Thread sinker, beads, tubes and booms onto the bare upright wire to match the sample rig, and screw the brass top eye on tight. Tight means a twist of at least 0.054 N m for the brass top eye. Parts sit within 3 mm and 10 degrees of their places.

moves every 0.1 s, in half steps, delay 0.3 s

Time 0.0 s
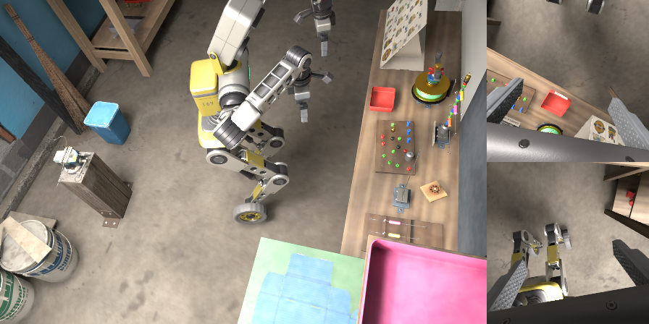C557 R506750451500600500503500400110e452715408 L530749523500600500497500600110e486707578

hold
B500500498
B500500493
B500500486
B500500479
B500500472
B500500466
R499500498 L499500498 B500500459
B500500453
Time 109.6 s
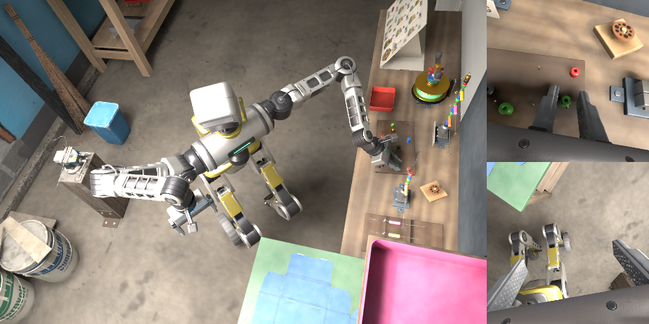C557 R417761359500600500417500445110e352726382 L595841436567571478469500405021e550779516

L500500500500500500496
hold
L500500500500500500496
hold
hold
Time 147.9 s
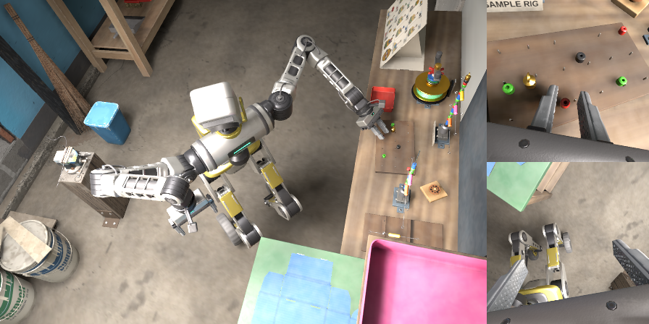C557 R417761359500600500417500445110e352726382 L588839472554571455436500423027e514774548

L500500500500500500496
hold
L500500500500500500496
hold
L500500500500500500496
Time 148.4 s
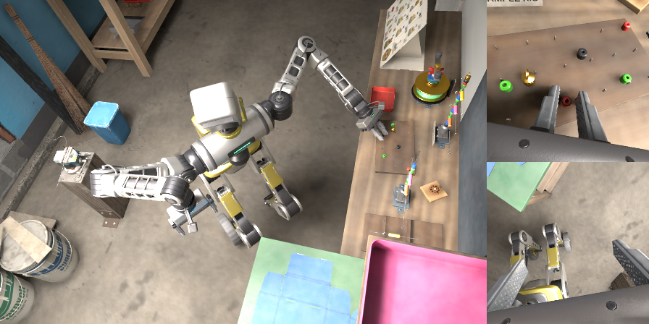C557 R417761359500600500417500445110e352726382 L588841472554571455436500423023e515774548

hold
L500500500500500500496
hold
L500500500500500500497
hold
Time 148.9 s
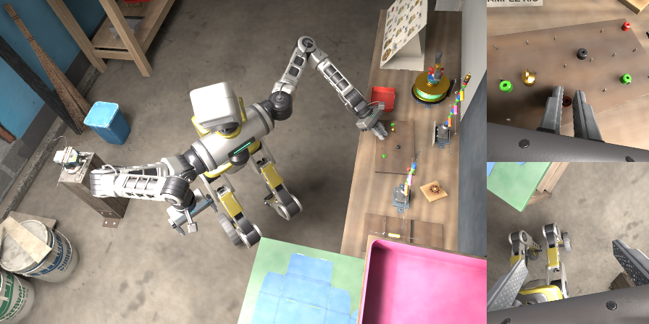C557 R417761359500600500417500445110e352726382 L588841472554571455436500423012e515774548

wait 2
L500486500
L499470498497500499500
L502450487494496494500
L507438470490490489500
L510428448488488483500
L513424432488488483500
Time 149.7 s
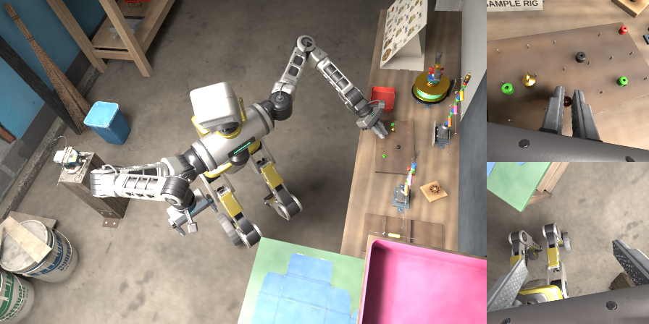C557 R417761359500600500417500445110e352726382 L588836472555570454436500423012e513774548

L515424423489490485500
L512424422491490486500
L511422425494492487500
L510420427495494491500
L506418430496496493500
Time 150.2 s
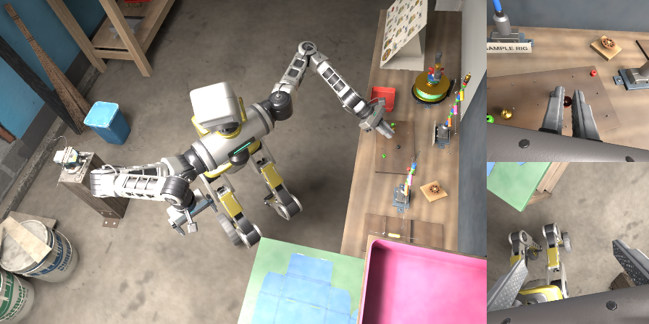C557 R417761359500600500417500445110e352726382 L591817456568557454444500417012e522782544

L503416434496496495500
L501414439
L498410442
L494408449501500502500
L491408453504502505500
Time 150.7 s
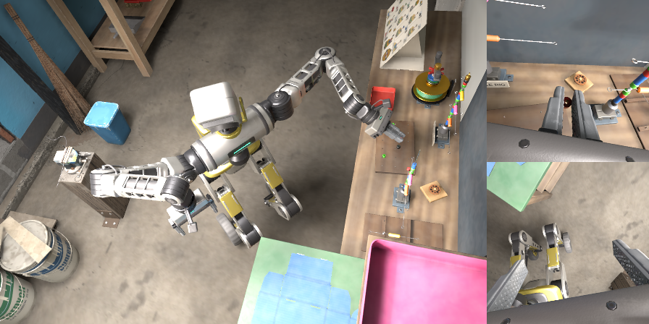C557 R417761359500600500417500445110e352726382 L593795437574550455449500414012e540780530

L488406458505504509500
L484406459506506511500
L484408457509506514500e533446415
L486416450512508517500
L495438434512508517500
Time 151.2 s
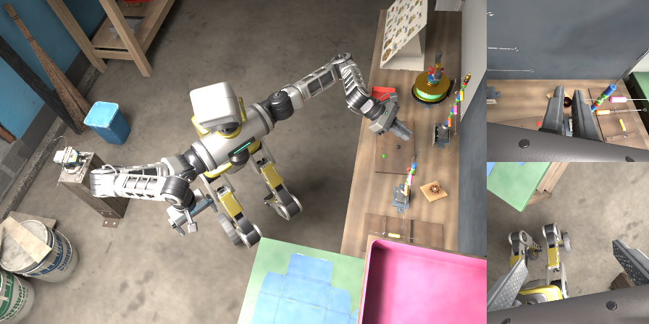C557 R417761359499600500417500445110e352726382 L590770424571555455447499415012e553772511

L508470422512506517500
L523494429508502512500
L527508449504500505500
L523510473
L513506489
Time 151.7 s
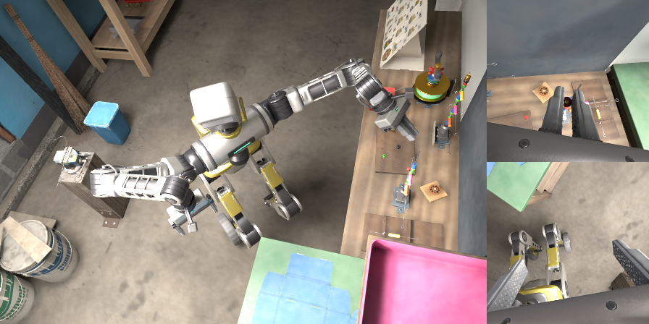C557 R417761359499600500417500445110e352726382 L589754408558570458442500419012e558759487

L505502496
hold
hold
hold
L500506500
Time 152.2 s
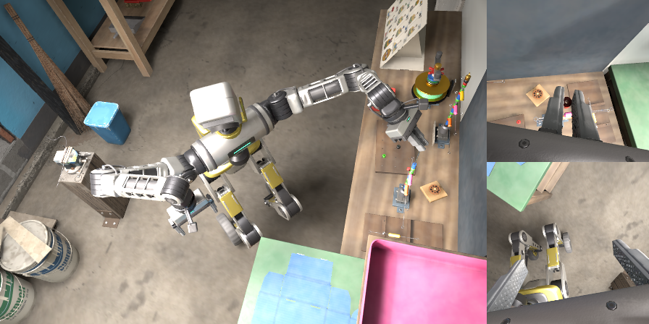C557 R417761359500600500417500445110e352726382 L593756402558570459442500418012e558759484

L500510500
L500514500
L500516500
hold
hold
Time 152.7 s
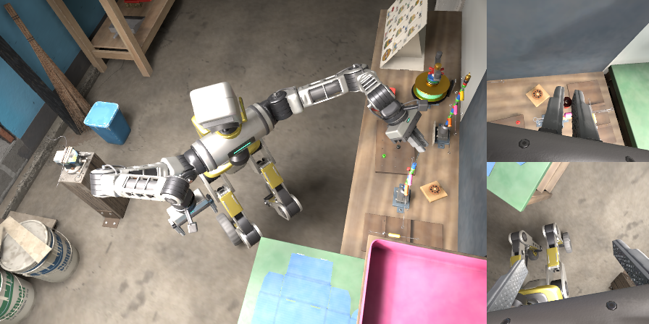C557 R417761359500600500417500445110e352726382 L593758402558570459442500418012e558760485

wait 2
L500500500
L500510500
L500528500
L500550500
L500570500
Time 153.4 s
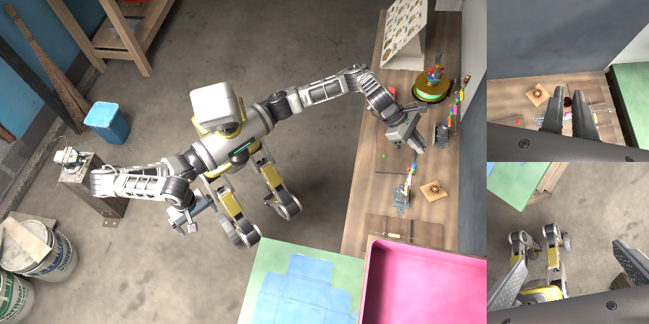C557 R417761359500600500417500445110e352726382 L593759402558570459442500418012e558761485

L500574500
L500566500
L500544500
L500524500501500502500
hold
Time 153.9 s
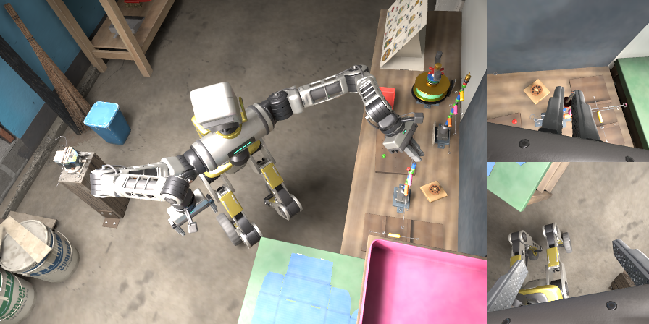C557 R417761359500600500417500445110e352726382 L593774402558570459442500418012e559767491

L500502500
hold
hold
L500500500500500500513
hold
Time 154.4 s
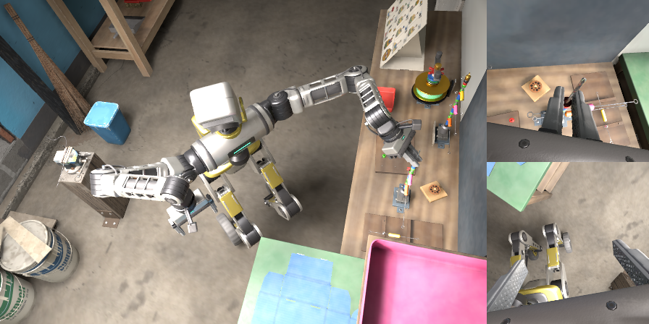C557 R417761359500600500417500445110e352726382 L593779402557571459442500418012e559768491

hold
L500500500
L490496508
L471488520
L453482537500498500500
L444486548500496500500
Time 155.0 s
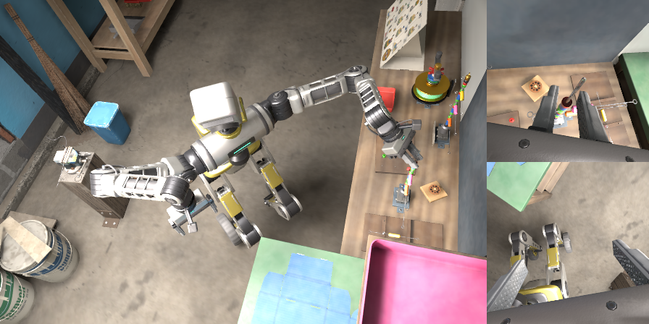C557 R417761359500600500417500445110e352726382 L593779402557571459442500418025e559768492

L457516554500490500503
L483558558500482500500
L507590559503476501500
L514600556501474502500
L511598558500472500500
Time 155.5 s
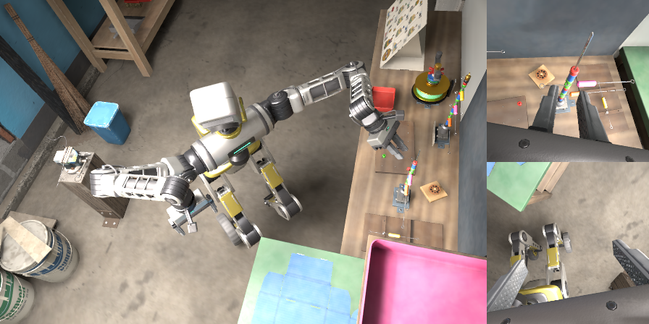C557 R417761359500600500417500445110e352726382 L582779414560570462446499416028e556771502

L505594566500468500500
L499590572500466500500
L497586579500464500500
L499586578501466502500
L504590575501468502500
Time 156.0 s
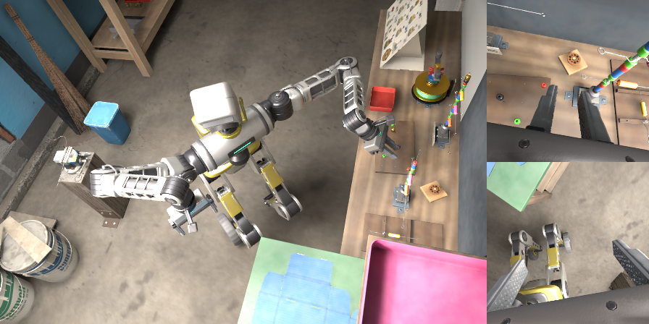C557 R417761359500600500417500445110e352726382 L584805430568570479471500404028e551777514

L505588559502472499500
L506578538502480499500
L504554518500488500500
L502526506
hold
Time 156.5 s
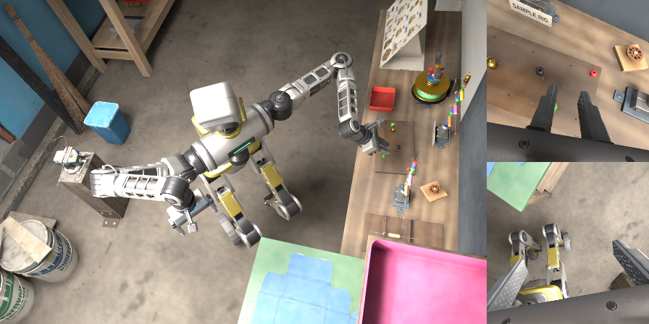C557 R417761359500600500417500445110e352726382 L585828449571570499499500400028e548778520

hold
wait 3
L499498498
hold
hold
hold
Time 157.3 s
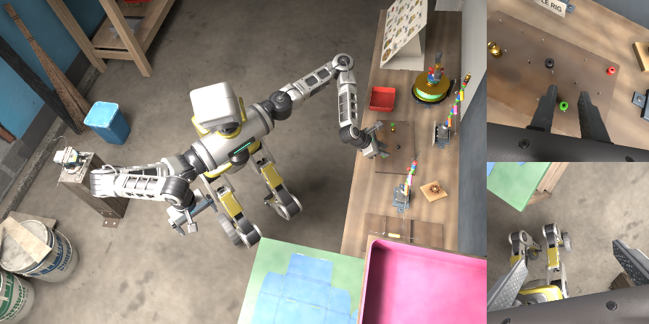C557 R417761359500600500417500445110e352726382 L585833450571570502503500400028e548778519

L500514500501500502497
L500530500
L500536500
L500530500
L500518500
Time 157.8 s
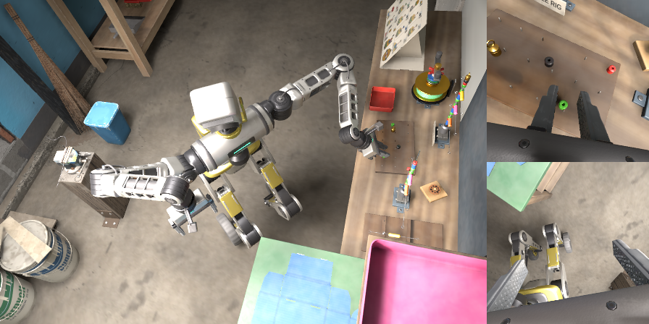C557 R417761359500600500417500445110e352726382 L585836450570571502503500400025e549778519

L500510500
hold
hold
L500498500500500500496
hold
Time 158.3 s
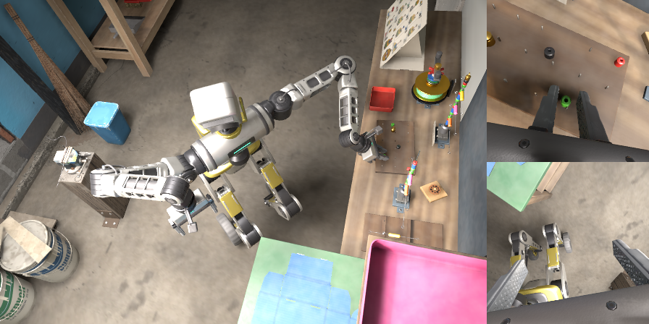C557 R417761359500600500417500445110e352726382 L585841450570571502503500400025e550779517

L500500500500500500496
hold
L500500500500500500496
hold
L500500500500500500497
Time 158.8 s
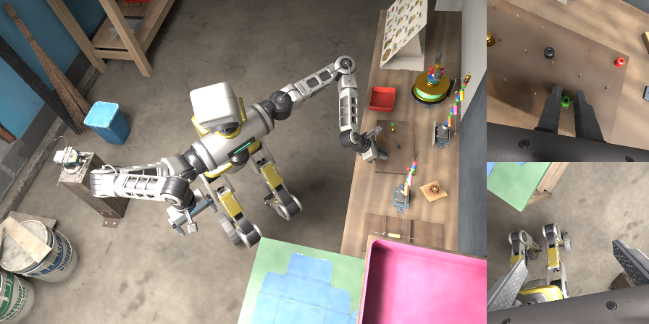C557 R417761359500600500417500445110e352726382 L585841450570571502502500400017e550779517

hold
L500500500500500500497
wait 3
L500484500
L499466498
L503442491499504498500
L506422479499508498500
L506408466500510500500
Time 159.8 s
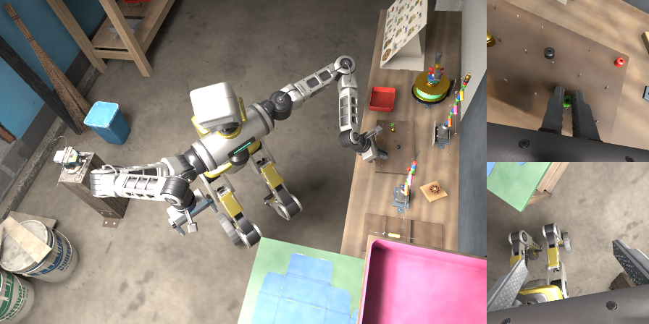C557 R417761359500600500417500445110e352726382 L585838450570571502503500400012e549779518

L507400458500512500500
L509396451500514500500
L506394449502514499500
L503394451501516497500
L501394453499518498500
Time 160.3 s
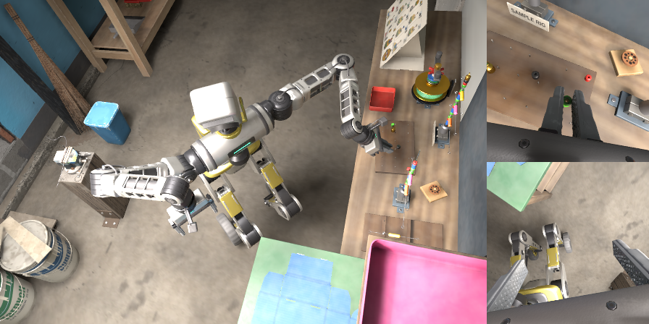C557 R417761359500600500417500445110e352726382 L587816442571571495494500400012e551777516

L498392456499520498500
L494392458499522498500e514474460
L491392461499526498500e512470460
L489390461499528498500e510468461
L488394458499532498500e508464455
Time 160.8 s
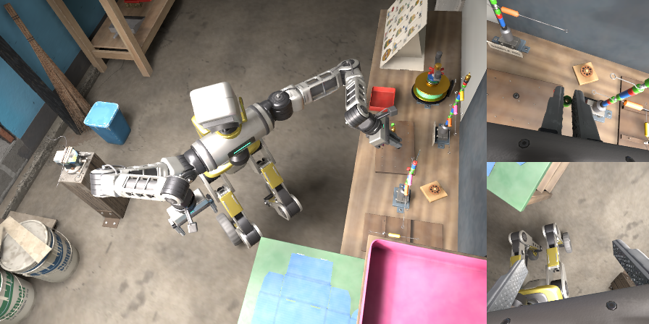C557 R417761359499600500417500445110e352726382 L587787429570570484477500403012e556773504

L492398450499534498500
L508422434500532500500
L526450420501526502500
L539482426501516502500
L541502446501506502500
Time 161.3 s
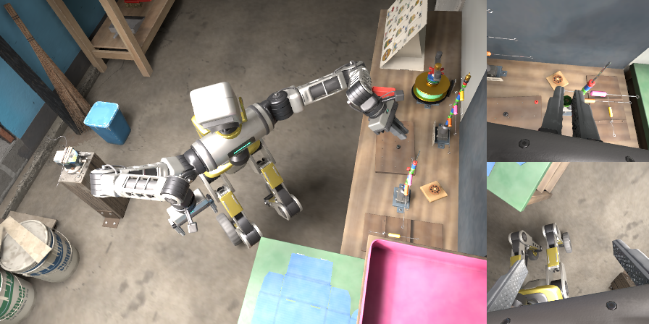C557 R417761359500600500417500445110e352726382 L584759417563569465451500413012e558764491

L530508469500502500500
L514506485
L505502496
hold
hold
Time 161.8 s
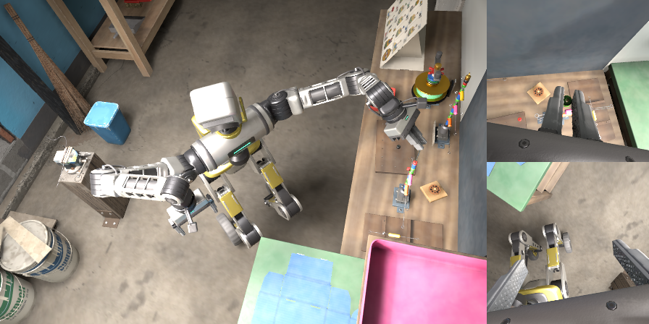C557 R417761359499600500417500445110e352726382 L592755403557571459442500419012e559762481

hold
hold
L500508500
L498514501
L498516501
L500518500500500500497
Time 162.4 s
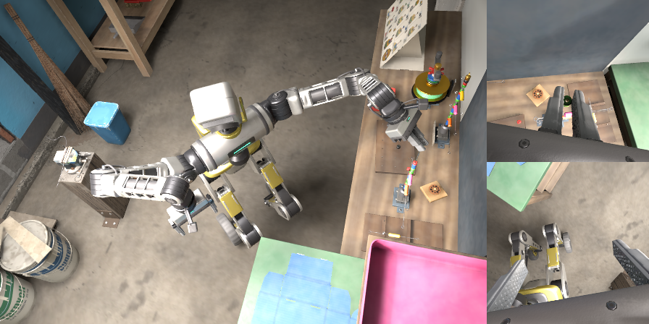C557 R417761359500600500417500445110e352726382 L593756402558571459442500419012e559762481

L503526501
L500536500
L500550500
L500562500
L500560500
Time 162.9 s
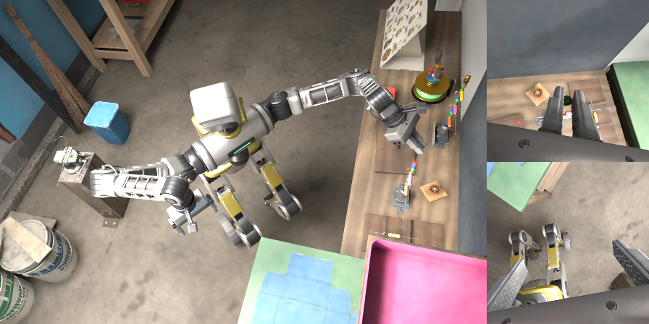C557 R417761359500600500417500445110e352726382 L593761403558571459442500419012e559765484

L500548500
L500528500
L500514500
hold
hold
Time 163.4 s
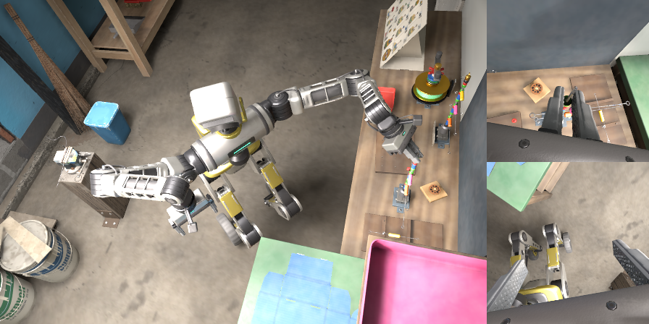C557 R417761359500600500417500445110e352726382 L593775403558571459442500419012e559770489

hold
L500502500501500502513
hold
L500500500500500500500
hold
